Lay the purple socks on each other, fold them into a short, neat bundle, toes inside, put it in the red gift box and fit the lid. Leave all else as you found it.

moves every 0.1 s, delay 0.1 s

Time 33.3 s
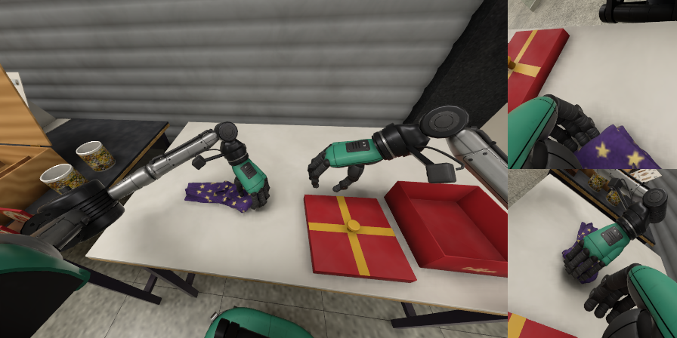C545 R541582316487599504404487524034t515522624i521571625m504571625r488571622l472573609e610569244 L492610327491599509427487567038t515480624i521427625m504426625r487426622l472424609e415571293 E515537

L497501503t500497500i500505500m500505500r500505500l500504500
L496501503t500497500i500505500m500505500r500505500l500505500
L496501503t500497500i500505500m500505500r500505500l500505500
L496501503t500497500i500505500m500505500r500505500l501506500
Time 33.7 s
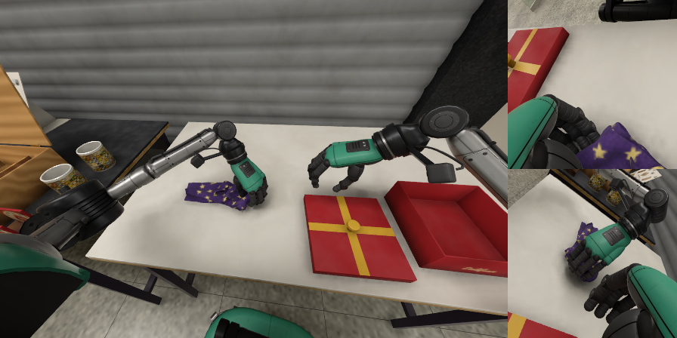C545 R541582316487599504404487524034t515522624i521571625m504571625r488571622l472573609e610569244 L490610328491599509427487567027t515475624i521433625m504432625r487432622l472429610e415571293 E515537

L497501503i500505500m500505500r500505500l501506500
L497501503t500498501i500505500m500505500r500505500l500506500
L496501503t500498501i500506500m500505500r500505500l500506500
L496502503t500498501i500506500m500505500r500505500l500506500
